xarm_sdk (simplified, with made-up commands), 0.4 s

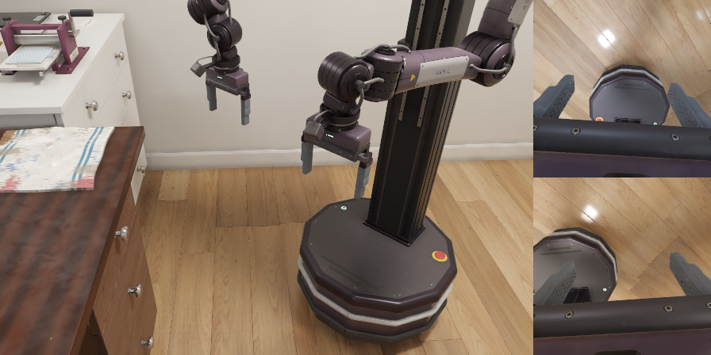R 353 -328 775, 0 0 -100, 0 -100 0, 110. L 481 85 826, 0 0 -100, 0 -100 0, 110. Camera 1093 452 1331, -61 -53 -58, -66 75 1
right.set_servo_cartesian([353.2, -328.0, 774.9, -179.9, 0.1, 0.0])
right.set_gripper_position(850)
left.set_servo_cartesian([481.3, 85.3, 826.3, -179.9, 0.1, 0.0])
left.set_gripper_position(850)

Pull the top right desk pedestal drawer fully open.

right.set_servo_cartesian([353.8, -328.0, 750.4, -179.9, 0.1, 0.0])
left.set_servo_cartesian([481.8, 85.1, 801.3, -179.9, 0.1, 0.0])
